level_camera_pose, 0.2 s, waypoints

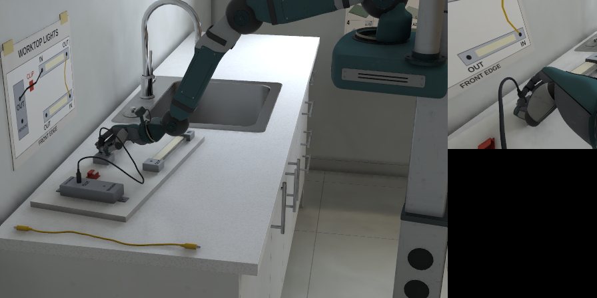R -347 769 1858, -77 48 -42, -46 3 89, 1, tips 17 35 106, 19 56 108, 6 45 63. Base. Camera 818, 0 38 93, 100 0 0
R413692715423548458454503589001t500500500i500500500m500500500 B500500500

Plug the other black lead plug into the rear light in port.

R413693715423548459454502589000t501516492i504484489
